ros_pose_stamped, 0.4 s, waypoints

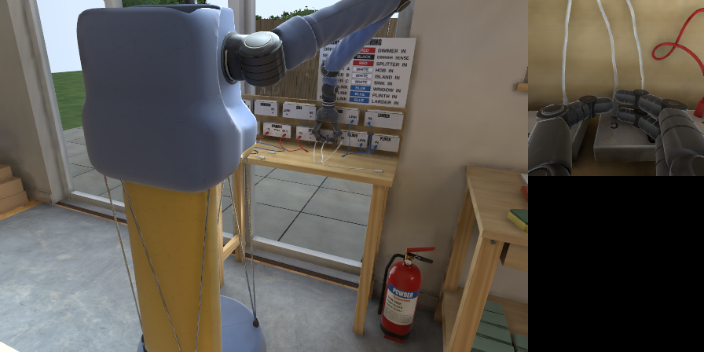R 725 -318 896, 9 2 -100, 9 100 3, 2, tips 0 -15 159, 15 7 161, -15 11 160. Camera -963 -661 1377, 86 34 -37, 38 -93 1
pose: {position: {x: 0.7248, y: -0.3175, z: 0.8963}, orientation: {x: 0.046, y: 0.998, z: 0.011, w: 0.043}}
gripper: {position: 0.0023}
thumb: {thumb_x: 0.0000, thumb_y: -0.0155, thumb_z: 0.1591}
index: {index_x: 0.0152, index_y: 0.0073, index_z: 0.1609}
middle: {middle_x: -0.0152, middle_y: 0.0114, middle_z: 0.1605}

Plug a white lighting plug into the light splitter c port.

pose: {position: {x: 0.7282, y: -0.3191, z: 0.8965}, orientation: {x: 0.033, y: 0.998, z: 0.010, w: 0.046}}
gripper: {position: 0.0006}
thumb: {thumb_x: 0.0000, thumb_y: -0.0034, thumb_z: 0.1521}
index: {index_x: 0.0152, index_y: -0.0027, index_z: 0.1549}
middle: {middle_x: -0.0152, middle_y: 0.0016, middle_z: 0.1555}
